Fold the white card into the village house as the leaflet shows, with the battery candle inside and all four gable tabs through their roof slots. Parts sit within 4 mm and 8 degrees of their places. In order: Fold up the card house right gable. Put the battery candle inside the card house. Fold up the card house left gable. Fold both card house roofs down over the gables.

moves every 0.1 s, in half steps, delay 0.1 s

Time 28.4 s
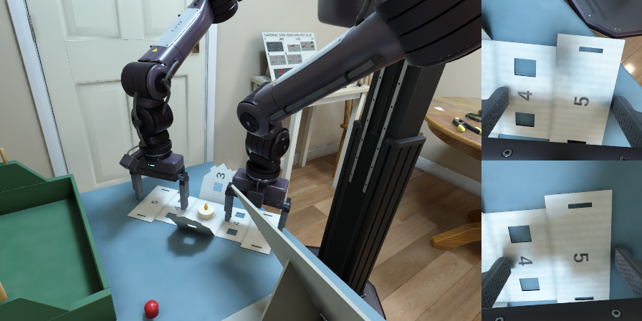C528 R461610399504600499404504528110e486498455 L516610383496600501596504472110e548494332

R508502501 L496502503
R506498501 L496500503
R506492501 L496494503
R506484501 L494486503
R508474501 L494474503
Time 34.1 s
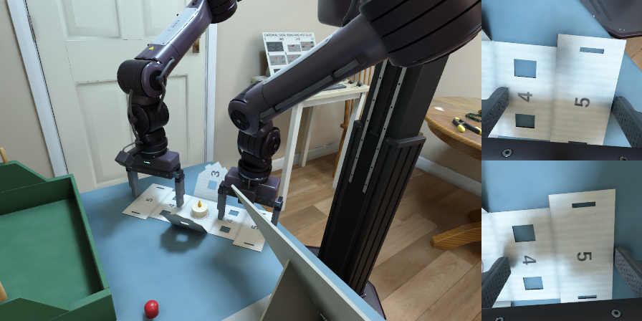C528 R457610402503600499404503529110e486498456 L512611385496600501596504471110e546494335

R498504502
R504504501
R507504503
R508504501
R510502500 L498500502
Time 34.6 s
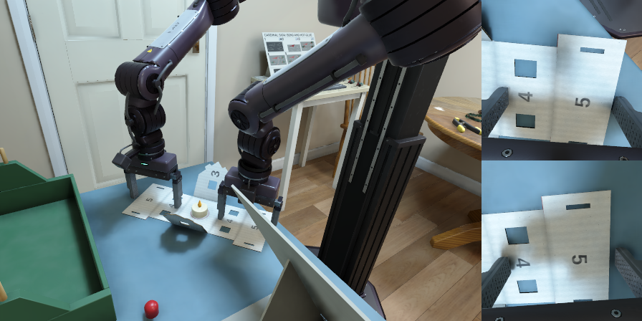C528 R456611402504600499404504529110e487499454 L512611385496600501596504471110e546494335

R512500500 L496500503
hold
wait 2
R509500503 L498500500
L496500501
R508500501
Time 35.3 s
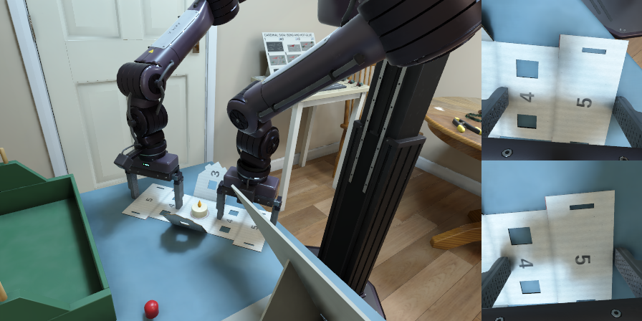C528 R457611401503600499404503529110e487499454 L511611385496600501596504471110e545495335

hold
R508498501 L498498502
R509496503 L498496502
R509494503 L498494502
R508490501 L498490502
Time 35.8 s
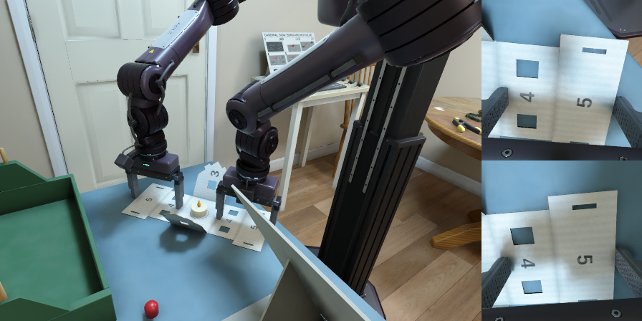C528 R457611401503600499404503529110e487499455 L511611385496600501596504471110e545495335

R508488501 L498486502
R508486501e497490496 L498486500
Re499490494
hold
hold
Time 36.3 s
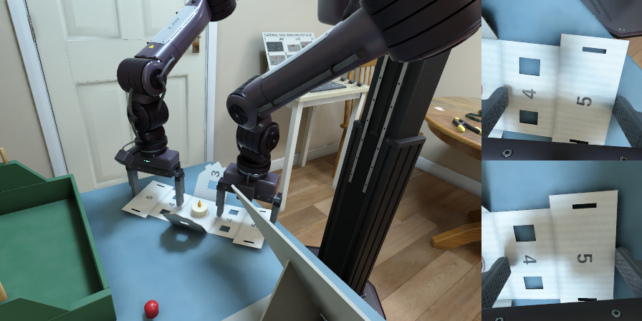C528 R458609401504600499404504529110e485497456 L511608385496600501596504471110e545493334

L496496503
R506496501
R506492501 L496492503
R508486501 L496484503
R510478500 L494478503
R512472498 L492474503e493482497
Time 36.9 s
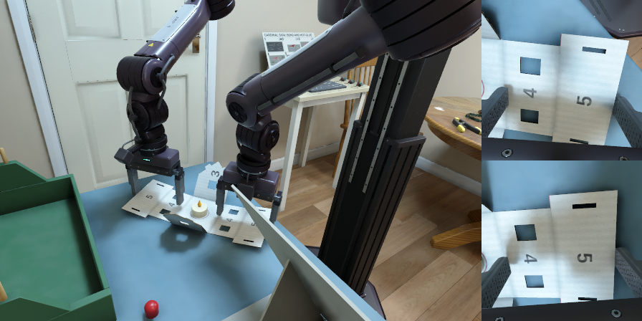C528 R458608401504600499404504529110e484496457 L511607385496600501596504471110e545493334

R514470498 L490470504
R514470498 L488468504
R516472498 L489470506
R516474498 L489474506
R514478498 L488478504
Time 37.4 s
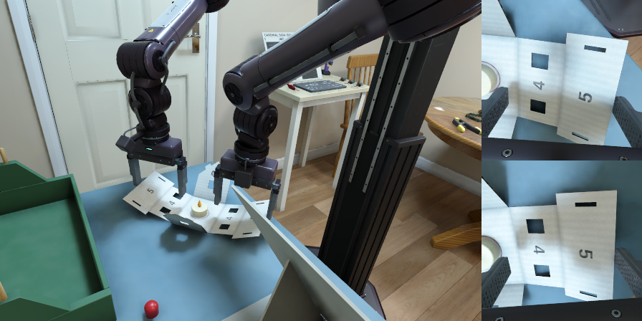C528 R460600401503600499404503529110e481493461 L509600386496600501596504471110e544488333

R510482498 L492482503
R506488501 L498488502
R504494501 L500494502
R500500502 L504502499
R496506503 L508508499
